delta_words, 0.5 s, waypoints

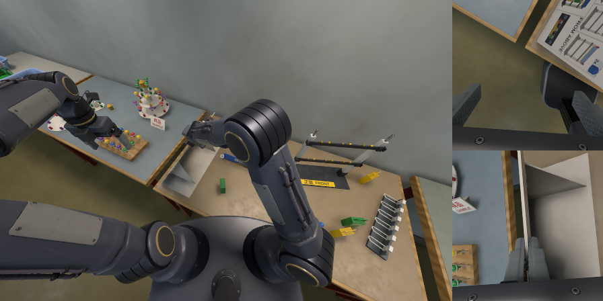R -157 578 481, -26 80 54, 79 50 -37, 3. L -410 429 326, 0 100 0, 100 0 0, 110. Base. Head 0 54. Camera 830, 0 81 58, 100 0 0

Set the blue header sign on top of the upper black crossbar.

R down 1 tipaway 0 open 31 L right 0 tipaway 0 B500500500 E500500
